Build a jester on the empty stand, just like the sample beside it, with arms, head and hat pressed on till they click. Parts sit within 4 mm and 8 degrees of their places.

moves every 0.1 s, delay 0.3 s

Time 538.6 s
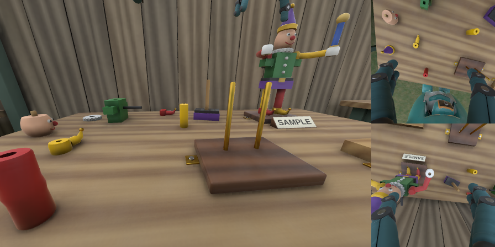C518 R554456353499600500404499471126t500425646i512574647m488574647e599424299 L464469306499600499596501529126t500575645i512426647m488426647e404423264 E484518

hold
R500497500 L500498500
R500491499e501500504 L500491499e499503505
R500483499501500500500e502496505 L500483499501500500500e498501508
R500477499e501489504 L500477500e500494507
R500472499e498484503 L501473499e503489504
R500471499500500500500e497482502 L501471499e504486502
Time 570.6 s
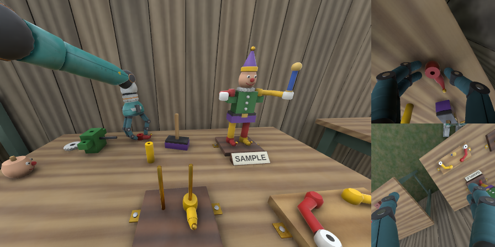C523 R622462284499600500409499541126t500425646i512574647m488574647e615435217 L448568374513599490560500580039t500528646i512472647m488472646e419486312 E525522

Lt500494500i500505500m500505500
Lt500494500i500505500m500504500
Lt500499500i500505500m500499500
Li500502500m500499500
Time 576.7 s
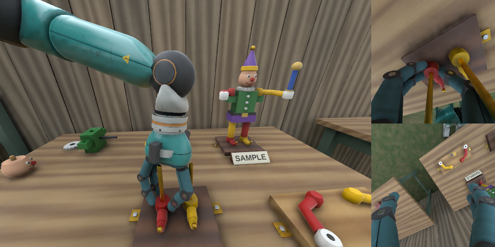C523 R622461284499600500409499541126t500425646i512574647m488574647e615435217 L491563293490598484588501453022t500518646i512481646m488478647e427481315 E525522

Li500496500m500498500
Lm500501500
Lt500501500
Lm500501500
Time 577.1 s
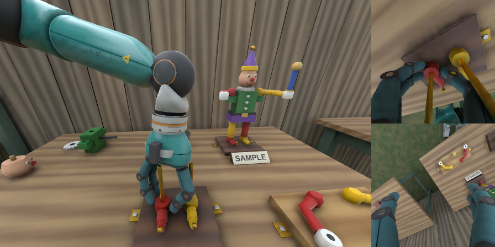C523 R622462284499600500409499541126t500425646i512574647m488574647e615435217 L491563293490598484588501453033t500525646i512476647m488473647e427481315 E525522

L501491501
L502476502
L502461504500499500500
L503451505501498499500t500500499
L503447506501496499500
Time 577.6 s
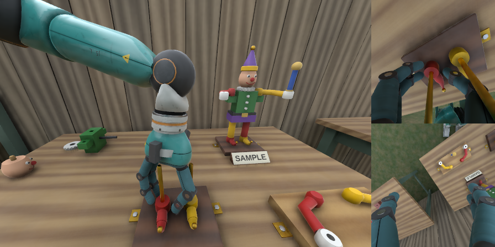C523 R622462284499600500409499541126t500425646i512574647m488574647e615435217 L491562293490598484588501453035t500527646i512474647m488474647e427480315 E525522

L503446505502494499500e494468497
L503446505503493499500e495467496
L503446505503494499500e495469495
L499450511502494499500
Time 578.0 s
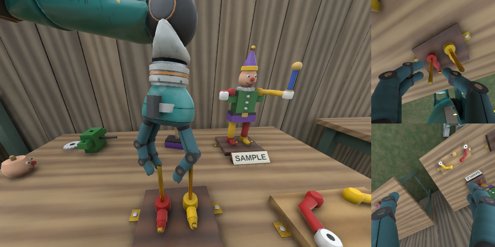C523 R622461284499600500409499541126t500425646i512574647m488574647e615435217 L492542295492599485590501456035t500527645i512474647m488474647e424469315 E525522

L494456521503493499500
L487476529503493499500
L482504535503493499500
L478526538503493499500
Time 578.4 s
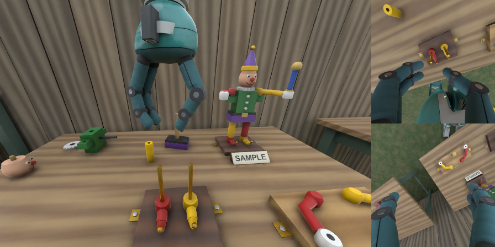C523 R622462284499600500409499541126t500425646i512574647m488574647e615435217 L493519299495599489594501465035t500527645i512474647m488474647e421456313 E525522

L478534538503494499500
L478536536503494500500
L479537534504493500500
L479537533504494499500e488511496
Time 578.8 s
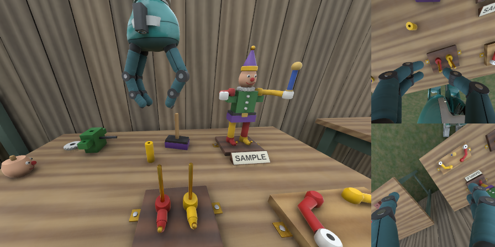C523 R622462284499600500409499541126t500425646i512574647m488574647e615435217 L486518313498600493597500476035t500527645i512474647m488474647e413456310 E525522

L480537532503495499500
L484535525502496500500
L491534515
L497524506
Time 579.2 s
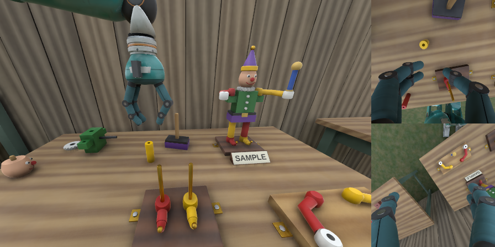C523 R622461284499600500409499541126t500425646i512574647m488574647e615435217 L476534328499600497599501485035t500527645i512474647m488474647e406462308 E525522

L500511501
L500502500
hold
hold
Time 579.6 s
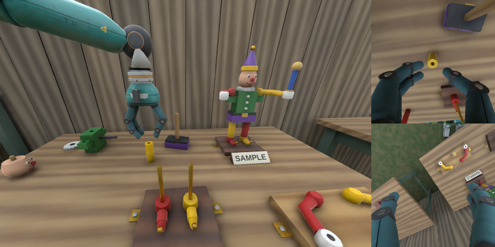C523 R622462284499600500409499541126t500425646i512574647m488574647e615435217 L471547335499600498599501488035t500527645i512474647m488474647e406468308 E525522

L500510500
L500519500
L500523500
L501519500
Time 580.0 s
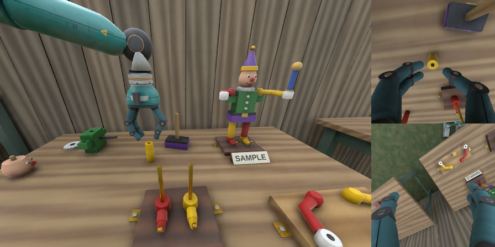C523 R622462284499600500409499541126t500425646i512574647m488574647e615435217 L471548335499600499599501488035t500527645i512474647m488474647e406468308 E525522

L500511500
hold
hold
hold
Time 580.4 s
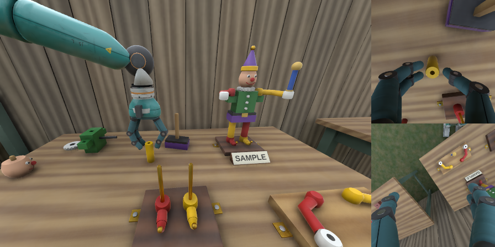C523 R622462284499600500409499541126t500425646i512574647m488574647e615435217 L471557335499600499599501488035t500527645i512474647m488474647e407473309 E525522

Lt500497501i500504500m500505500
Lt500496501i500505500
Lt500496500m500506500
Lt500494500i500505500m500506500
Lt500494500i500505500m500506500
Lt500495500i500505500m500506500
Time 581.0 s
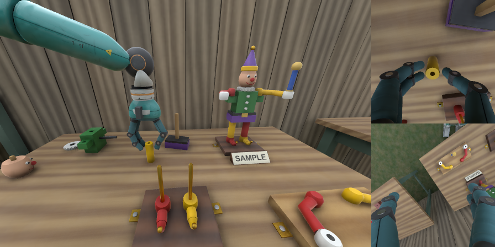C523 R622462284499600500409499541126t500425646i512574647m488574647e615435217 L471557335499600499599501488031t500525646i512477647m488477647e407473309 E525522

Lt500495500i500505500m500506500
Lt500498500i500501500m500501500
Lt500494498i500503499m500503499
Lt500490496i500506497m500506497
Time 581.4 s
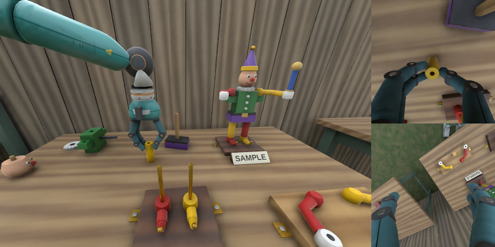C523 R622462284499600500409499541126t500425646i512574647m488574647e615435217 L471557335499600499599501488019t500519646i512482647m488483647e407473309 E525522

L500498499t500488495i500509497m500508496
L501486498
L503472494500502500500t500489496i500509497m500508497
L507465483500506500500
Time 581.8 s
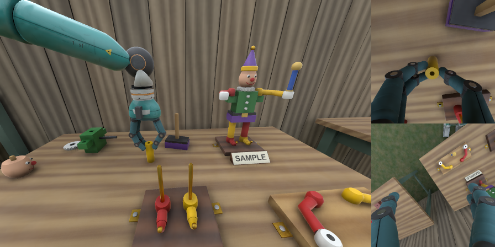C523 R622462284499600500409499541126t500425646i512574647m488574647e615435217 L471557335499600499599501488017t500518646i512483647m488485647e407473309 E525522

L512466471500511500500e499481498
L515468464500514500500
L516469462500516500500
L516470461499516500500
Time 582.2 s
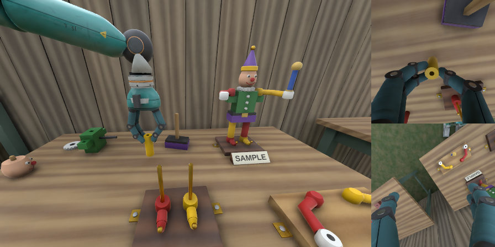C523 R622461284499600500409499541126t500425646i512574647m488574647e615435217 L473547331499600499599501484015t500517645i512483647m488485646e406468308 E525522

L516470461499516500500
L516470462499517500500
L516471462499517500500
L515472463499514500500
